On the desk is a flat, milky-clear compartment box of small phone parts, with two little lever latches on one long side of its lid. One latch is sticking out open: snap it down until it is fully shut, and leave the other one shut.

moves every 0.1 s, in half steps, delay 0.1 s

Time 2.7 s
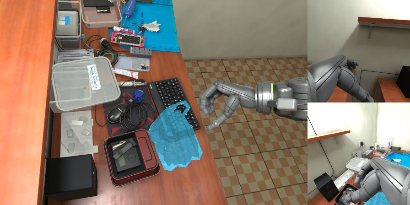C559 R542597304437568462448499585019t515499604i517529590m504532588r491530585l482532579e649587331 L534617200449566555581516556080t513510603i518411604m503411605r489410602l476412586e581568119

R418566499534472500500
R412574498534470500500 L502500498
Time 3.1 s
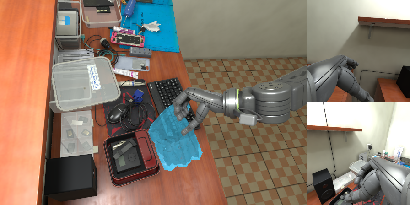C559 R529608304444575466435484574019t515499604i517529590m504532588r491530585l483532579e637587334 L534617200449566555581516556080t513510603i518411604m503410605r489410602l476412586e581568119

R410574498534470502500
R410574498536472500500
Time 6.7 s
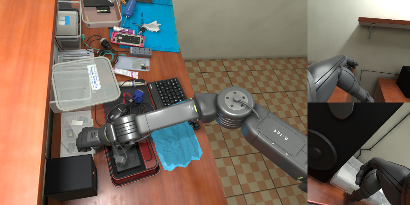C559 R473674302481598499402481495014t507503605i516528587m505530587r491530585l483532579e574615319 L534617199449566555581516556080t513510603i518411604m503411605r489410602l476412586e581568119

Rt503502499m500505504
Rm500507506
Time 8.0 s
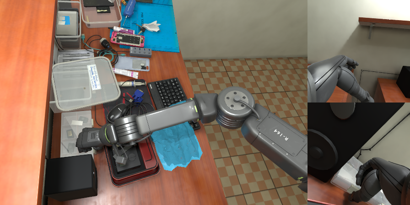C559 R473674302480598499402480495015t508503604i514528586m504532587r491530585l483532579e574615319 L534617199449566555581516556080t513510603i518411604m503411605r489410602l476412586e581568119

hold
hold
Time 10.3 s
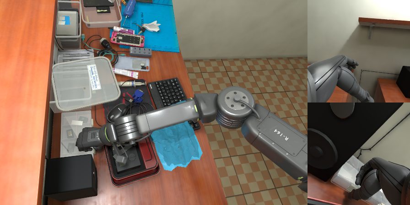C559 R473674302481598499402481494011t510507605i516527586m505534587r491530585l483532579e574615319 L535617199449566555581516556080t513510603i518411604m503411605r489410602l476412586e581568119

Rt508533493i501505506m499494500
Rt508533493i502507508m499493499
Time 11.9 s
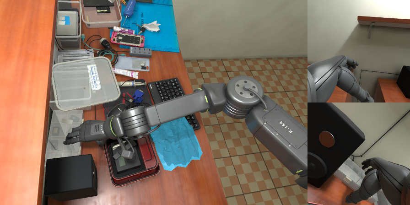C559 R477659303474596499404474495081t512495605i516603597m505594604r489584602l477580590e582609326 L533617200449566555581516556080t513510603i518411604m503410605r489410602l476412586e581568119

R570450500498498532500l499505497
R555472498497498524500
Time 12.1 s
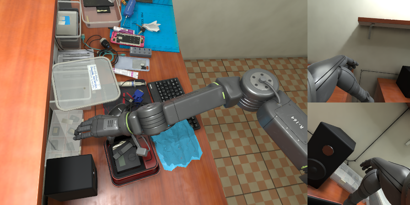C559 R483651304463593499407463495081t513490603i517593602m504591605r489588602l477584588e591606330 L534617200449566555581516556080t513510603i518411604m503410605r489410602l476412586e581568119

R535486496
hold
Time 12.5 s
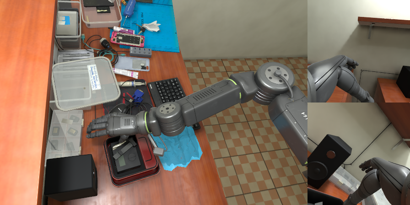C559 R490647304453588498412453495081t513489603i517590604m504590606r489590602l477585587e599603334 L534617200449566555581516556080t513510603i518411604m503410605r489410602l476412586e581568119

hold
hold
R477502507500502498500t500503501i500494502m500497500r500497500l500497502
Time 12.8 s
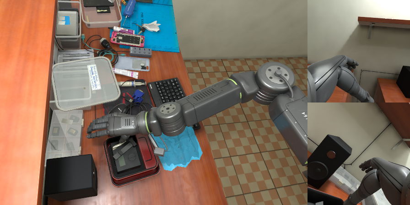C559 R490647304454588497412453495081t513489603i517590604m504590606r489590602l477585587e599603334 L534617200449566555581516556080t513510603i518411604m503411605r489410602l476412586e581568119

R450508516501502494500t500508502i500488502m500491500r500492500l500492504
R423518519501504490500t500511501i500486501m500488500r500488500l500489504
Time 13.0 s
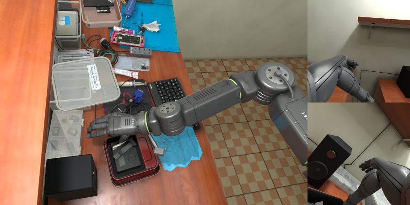C559 R489647304454589497412454495081t513490603i517589604m504589606r489589602l477585588e598603333 L534617200449566555581516556080t513510603i518411604m503411605r489410602l476412586e581568119

R409530520501504490500t499512501i500489500m500489500r500488500
R406542515501504490500t499511500i500493500m500490500r500490500l500497501e405530451
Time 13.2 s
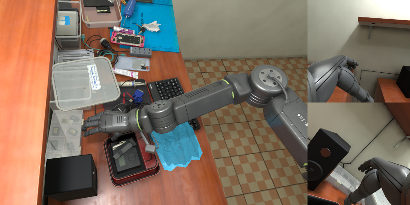C559 R483649306456590498410456496072t513496605i517578606m504582606r489582602l477578591e593605331 L534617200449566555581516556080t513510603i518411604m503410605r489410602l476412586e581568119

R410554512501504490500t500503500i500497500m500495500r500495500l500499500e408524445
R425562505501504492500t500503500m500496500r500497500
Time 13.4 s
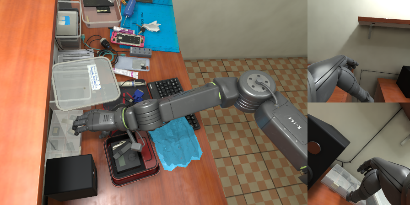C559 R475653308460591498409459497059t512503605i517573606m504576606r489575602l477574592e585608328 L534617200449566555581516556080t513510603i518411604m503411605r489410602l476412586e581568119

R441566503503504492500i500501500m500499500
R464562502503504494500t500512499i500496499m500497499
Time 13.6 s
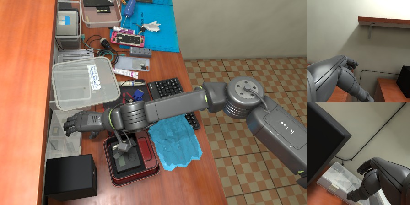C559 R468658308462593498407462498056t513504605i517572606m504573606r490573602l477574592e578610323 L534617200449566555581516556080t513510603i518411604m503411605r489410602l476412586e581568119

R480556500503504494500t500502500i501499500m500499500
R494544499t500508500i500495500m500497500
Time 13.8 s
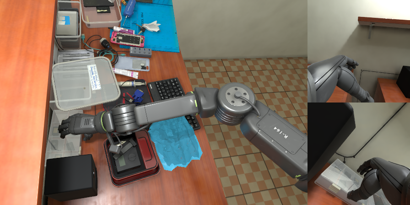C559 R464664309464593499407464498052t513508605i517571606m504572605r490572602l477573592e573612319 L534617199449566555581516556080t513510603i518411604m503410605r489410602l476412586e582568118

R500534498t500496500i500502500m499500500
R502524498
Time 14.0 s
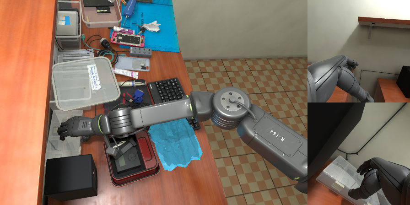C559 R463668309466594500406466499047t513511605i518570606m504571605r490572602l477573592e571614317 L534617200449566555581516556080t513510603i518411604m503410605r489410602l476412586e582568119

R502518498m500501500
hold
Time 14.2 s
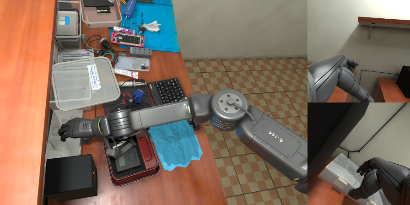C559 R463671309466594500406466499049t513510605i517570605m503571605r490572602l477573592e571615316 L534617200449566555581516556080t513510603i518411604m503411605r489410602l476412586e582568119

hold
R502498498
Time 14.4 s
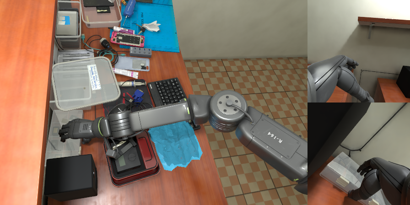C559 R463672309466594500406466499051t513508605i517572605m503571605r490572602l477573592e570616316 L534617200449566555581516556080t513510603i518411604m503411605r489410602l476412586e582568118

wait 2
R502502498
R502506498m500501500
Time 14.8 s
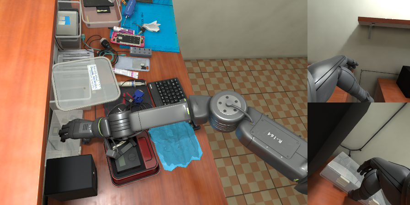C559 R463672309466594501406466499051t513508605i517572605m504571605r490572602l477573592e570616316 L534617200449566555581516556080t513510603i518411604m503411605r489410602l476412586e581569119

R508506499
R512504499500498500500
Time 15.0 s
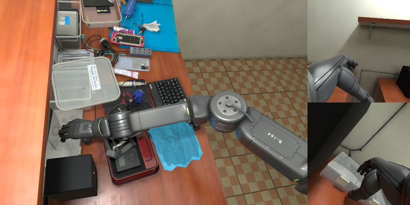C559 R463673309466594500406466499052t513508605i517572605m504572605r490572602l477573592e570616316 L534617199449566555581516556080t513510603i518411604m503411605r489410602l476412586e581568119

R520504500500496500500
R526504501500494500500m499498501
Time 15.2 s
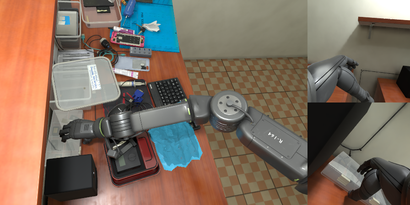C559 R463673309465594500406465499053t513507605i517572605m504574605r490572602l477573592e571616316 L534617199449566555581516556080t513510603i518411604m503410605r489410602l476412586e581569119

R532502504500492498500m499496500
R534502504500492498500i500498500m500495500
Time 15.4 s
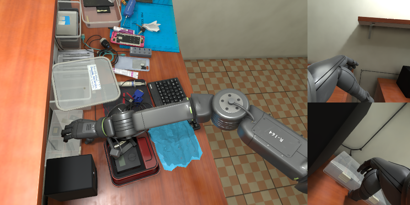C559 R465673309465594500406465497055t513507605i517573605m503576606r490572602l477573592e572616318 L534617200449566555581516556080t513510603i518411604m503410605r489410602l476412586e581569119

R534502502498492498500m500493500
R532502502498492498500
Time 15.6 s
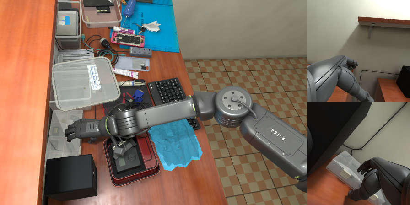C559 R468673310465594499406465495054t513507605i517572605m503575605r490572602l477573592e574615319 L534617200449566555581516556080t513510603i518411604m503411605r489410602l476412586e581569119

R528502501i501499500m500493500
R522502501500496498500i501499500
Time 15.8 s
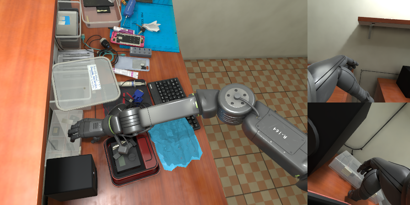C559 R470673310465594498407465493053t513507605i517572605m503575606r490572602l477573592e576614321 L534617200449566555581516556080t513510603i518411604m503411605r489410602l476412586e581569119

R516504498m501493499
R510504499m501492499
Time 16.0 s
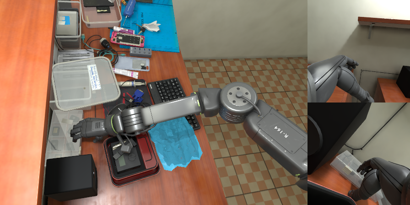C559 R471673310465594497407465492053t513507605i518571605m503574606r490572602l477573592e577613322 L534617200449566555581516556080t513510603i518411604m503411605r489410602l476412586e581569119

Ri499500500
hold
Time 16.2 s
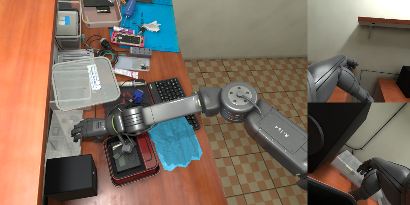C559 R472673310465594497407465492052t513507605i518571605m503573605r490572602l477573592e578613323 L534617199449566555581516556080t513510603i518411604m503411605r489410602l476412586e581569119

hold
Rt504502500i500503500m500500501
Rt526516499i501513498m500506501r500503500l500501500
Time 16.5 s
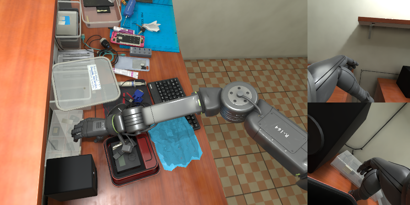C559 R472673310465594497407465492052t513507605i517571605m503572605r490572602l477573592e578613323 L534617199449566555581516556080t513510603i518411604m503411605r489410602l476412586e581569119

Rt543536488i503533490m500527499r499517499l498507498
Rt542554473i504541481m500546489r497535491l494516493
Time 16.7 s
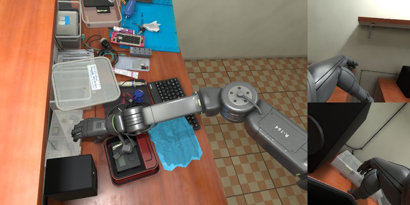C559 R472673310465594497407465492051t520511605i518575605m504574605r490573602l477574591e578613323 L534617199449566555581516556080t513510603i518411604m503411605r489410602l476412586e581569119

Rt516561462m500546481r496539484l492521487
Rt491549467r497530482l493519486
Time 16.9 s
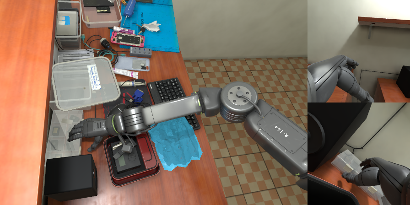C559 R472674310466594497406466492050t555538595i520602597m503599605r488590601l474581589e578613322 L534617200449566555581516556080t513510603i518411604m503411605r489410602l476412586e581569119

Rt484528481i501506494l495515486
Rt490510493i501505495m500504495r499507493
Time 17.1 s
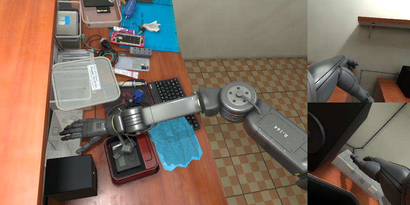C559 R472674310466594497406466492032t559576569i521615587m503625590r486614589l469595580e578613322 L534617200449566555581516556080t513510603i518411604m503411605r489410602l476412586e582569118

Rt495503498i501504495
R500498496501502494500
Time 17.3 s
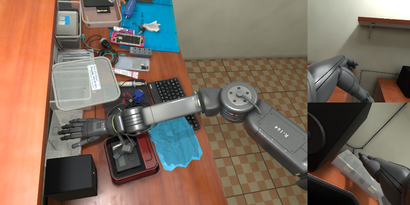C559 R472673310466594497406466492025t549586563i522618584m503627587r485620583l467602573e578613323 L534617200449566555581516556080t513510603i518411604m503411605r489410602l476412586e582569118

R498500496502506482500t498501500
R494502495501512472500t499500501r500501500
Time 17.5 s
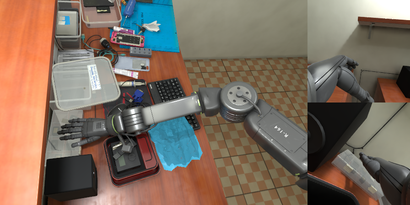C559 R472674310467594497406467492025t547587562i522619583m503628586r485621582l467603571e578613322 L534617200449566555581516556080t513510603i518411604m503411605r489410602l476412586e582569118

R493508495502514464500t500501500i500499500
R495514493501512470500
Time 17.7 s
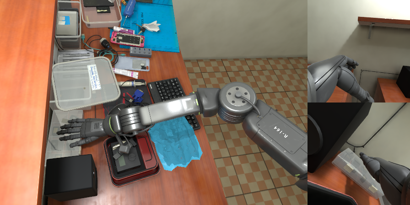C559 R472674310474597499404474495024t547587563i522619584m503629585r485622582l466603571e576613321 L534617200449566555581516556080t513510603i518411604m503411605r489410602l476412586e581569118

R499520494i500503497
R500518496501502492500
